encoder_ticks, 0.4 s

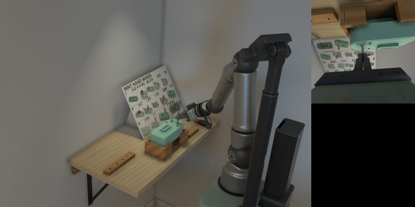R joints 28 5 -12 145 118 38 -147, 443 -179 158, 83 0 -55, 0 100 0, 4. Torso joints 529. Base. Camera -376 1331 1080, 48 -75 -44, -83 -55 4
2363,2105,1910,3700,3385,2478,372,4,529,0,0,2048

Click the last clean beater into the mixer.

2359,2132,1909,3704,3410,2480,339,0,529,0,0,2048
